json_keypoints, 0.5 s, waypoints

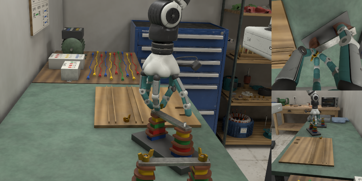R 518 198 129, 0 0 -100, 84 54 0, 17, tips 0 -16 146, 89 -29 145, 10 12 146, -10 13 147, -89 -29 146. Base. Camera 671 1071 451, -9 -95 -31, -100 9 4
{"arm": {"points": [517.6, 198.2, 249.2, 502.7, 188.1, 129.1, 533.5, 207.9, 129.2], "thumb": [0.0, -16.4, 146.4], "index": [88.9, -29.3, 145.4], "middle": [10.2, 12.0, 146.2], "ring": [-9.8, 13.5, 147.1], "little": [-88.6, -28.9, 145.6]}, "base": [0.0, 0.0, 0.000]}

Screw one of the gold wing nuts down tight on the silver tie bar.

{"arm": {"points": [538.6, 223.4, 250.8, 513.7, 206.6, 130.7, 564.2, 239.6, 130.8], "thumb": [0.0, -30.8, 145.8], "index": [109.4, -35.5, 131.9], "middle": [15.4, 21.2, 146.8], "ring": [-15.9, 21.8, 146.8], "little": [-110.8, -35.9, 131.6]}}
